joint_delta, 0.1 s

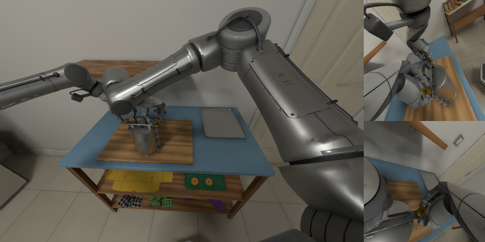R joints 114 30 -96 107 96 -99 154, 592 -7 212, 0 0 -100, 50 -87 0, 20, tips 16 32 134, 26 70 136, 7 67 136, -11 46 60. L joints 82 60 -64 102 114 -63 -28, 637 122 213, 0 -1 -100, -9 100 -1, 20, tips 15 -31 135, 26 -67 136, 6 -68 136, -11 -46 60. Torso joints 642. Base. Head -14 38. Camera 140 -19 553, 76 -19 -62, -24 -97 0

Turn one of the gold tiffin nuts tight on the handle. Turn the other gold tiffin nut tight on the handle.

R497522501542448526437501t500499499i500501499m500501499r500499500 L506513487529465532575501t500501500i500500500m501499500r500501501 B500500500
